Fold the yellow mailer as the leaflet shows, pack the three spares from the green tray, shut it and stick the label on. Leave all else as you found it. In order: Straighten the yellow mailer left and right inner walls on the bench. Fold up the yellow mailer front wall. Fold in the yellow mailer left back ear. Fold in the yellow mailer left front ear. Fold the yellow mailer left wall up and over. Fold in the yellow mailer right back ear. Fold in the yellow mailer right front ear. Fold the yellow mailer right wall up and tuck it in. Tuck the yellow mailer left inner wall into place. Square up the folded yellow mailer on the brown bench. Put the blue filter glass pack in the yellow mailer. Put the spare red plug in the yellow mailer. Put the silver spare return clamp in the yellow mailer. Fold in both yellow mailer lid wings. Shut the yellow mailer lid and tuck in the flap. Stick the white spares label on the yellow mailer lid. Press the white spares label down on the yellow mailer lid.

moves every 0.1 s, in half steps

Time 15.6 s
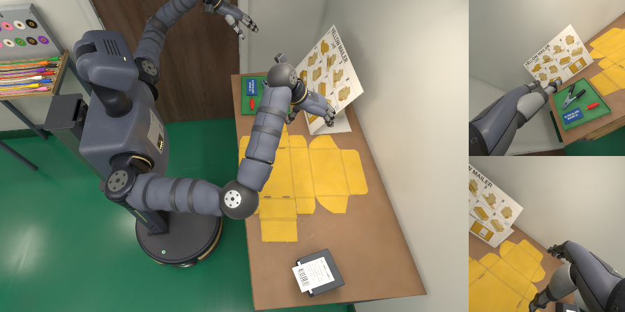C560 R548672379500600500600500510096t515488623i521606624m504606625r487607622l472604602e495657309 L491682499500600500400500491038t572410582i526361602m504354609r484364606l464385595e409683522

Lt485487493i501497496m500493493r499491491l497494493
Lt493496498i500497496m500495495l499497496
R498524482500500502500 L514522486502506502500l498495494
R493566452500502506500 L537560461504518506500t498499500l499496495
R495598428500504508500 L557586443506526510500t500499500
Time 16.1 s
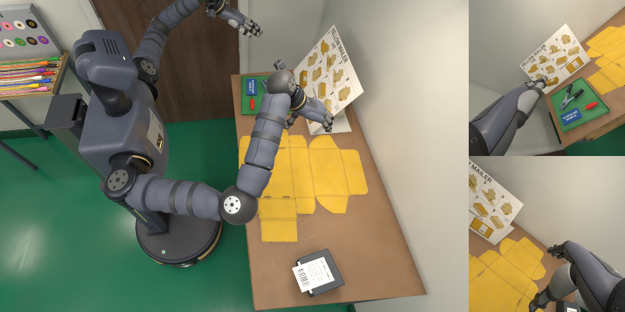C560 R547678375498600500600502509096t515488623i521606624m504606625r487607622l472604602e494661304 L494688496498600502400498496028t556397575i526359601m504347602r483355597l461379588e413686521

R497608420500506508500 L565594437506528510500
R493606422500506508500e475556424 L563596437506528510500l499498497
R489604426500504508500e469552428 L557596441506528508500t497499500
R487604426500504508500e465550433 L555594441506528508500
R489604426498504510500 L557594441504528510500t501500500
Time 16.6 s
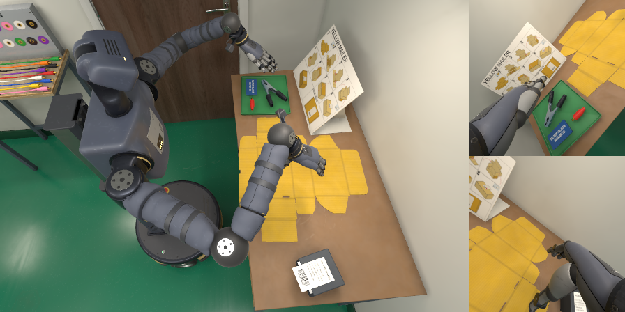C560 R544707354491600500599509504096t515488623i521606624m504606625r487607622l472604602e487677283 L510714480490599509403488522027t554396575i526359601m504347602r483355597l460380589e431702514

R493604424498504510500 L561594439504528508500
R493606424500504508500 L561596439506526508500
R491606424500506508500 L559596439506526508500t501500500
R489604424500506508500 L557594439506528508500
R489602430500504508500e459524463 L553592445506526508500
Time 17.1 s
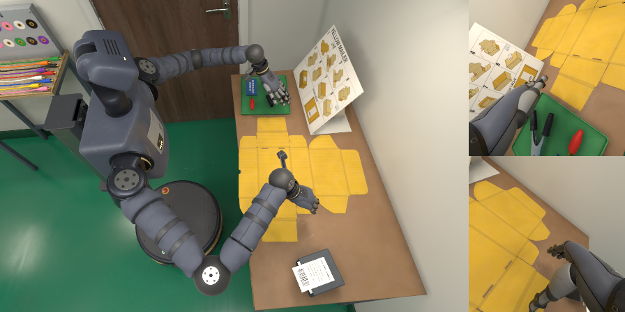C560 R542733336483599500599517500096t515488623i521606624m504606625r487607622l472604602e475689270 L525737465484597516412479543028t557396575i526359601m504347602r483355597l460380589e448714501

R491598438500504506500 L545588453504522506500t497499500
R491588456500502504500 L528580470502516504500
R490572480 L508566488
R492552496 L496550500t500500499
R496534502 L494534502t502501500
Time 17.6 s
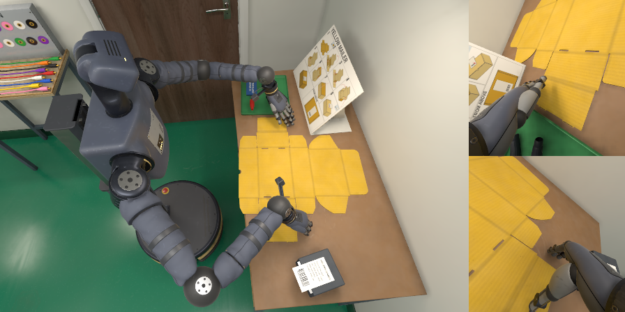C560 R539758324479598501598521499096t515488623i521606624m504606625r487607622l472604602e469695266 L533760457483596522421473555027t554396574i526359601m504347602r483355597l460380589e452721493

R498520502 L498520500
L500508500t501500500
hold
hold
R492506498 L490502500i501497496m500501502
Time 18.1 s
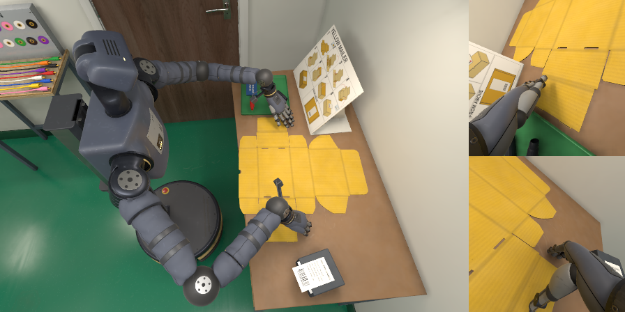C560 R539759324481598501598519499096t515488623i521606624m504606625r487607622l472604602e469696266 L532762457484596521420475555028t556396574i526359600m504346601r483355597l460380589e451722493

R486504498 L478502498m500502502
R480504496 L468502497i502497495m501502502
R478504496 L462500497502498502500i502497495m501501501
R474504496 L458500497i502497495m501503503
R468504499500498504500m500496502 L456502497502496502500i501497494m501503503
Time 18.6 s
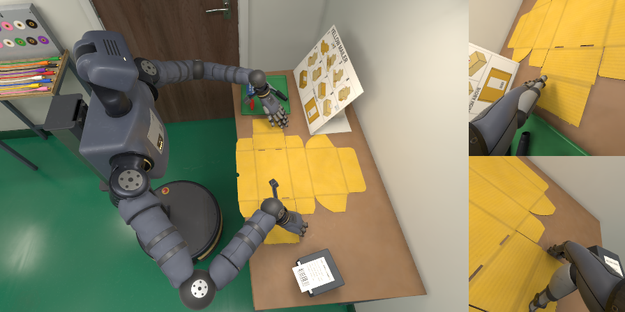C560 R535759323481598501598519499096t515488623i521606624m504609624r487607622l472604602e466695263 L524762456484596521420475554029t556396574i527357598m504345600r483355597l460380588e445723497

R466504499500496504500 L454502497500496502500i501497494m501503503
R464504499500496504500m500495502 L452502497i501496493m501503503
R464504499500496504500m500494501 L452502497500496504500i500497495m501503504
R464504499500496504500m500493501 L454502497i500498497
R466506499500496504500m500493501 L454502499502496502500
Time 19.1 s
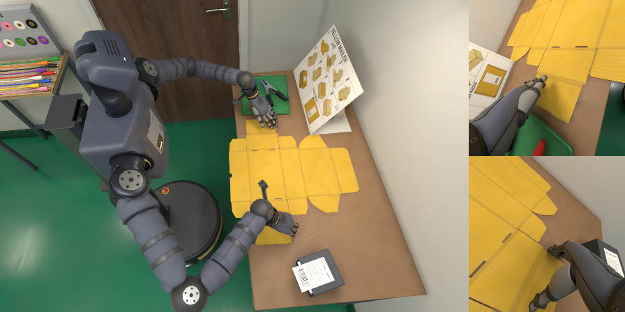C560 R526759323481598500598519502096t515488623i521606624m504607625r487607622l472604602e461694260 L512762455483596520418475551030t556396574i527356596m504345600r483355597l460379588e436723502

R466504499500496504500 L454502499502496502500i500498498
R464504497500496504500 L452502497i500498498m502504505
R464504499500496504500e484490488 L454502497500496502500i500498497m502505505
R468504499e486492490 L462502499l500498497
R474504498500498502500e488494492 L470502498500498504500i500499499
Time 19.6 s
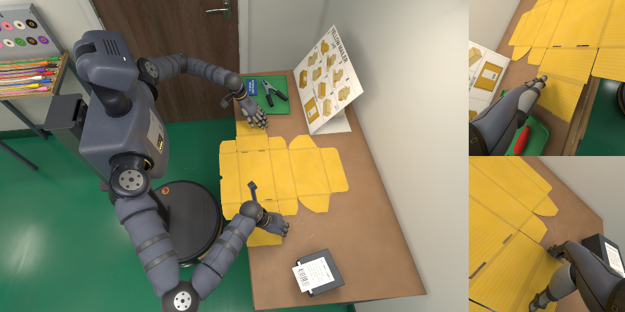C560 R518759323480598499598520506096t515488623i521606624m504605625r487607622l472604602e457693256 L500762454483597520416475548029t556396574i527356597m505347602r483355597l460379588e428721506

R480504498500498502500m500497501 L474502498m501504504
R484500500500498504500 L478498498m501504505
R494478500m500498501 L488482500502498502500m501504505
R506456500504504506500 L500466498500498502500
R528454502512518514500m500502499 L504466484496500498500m499500500
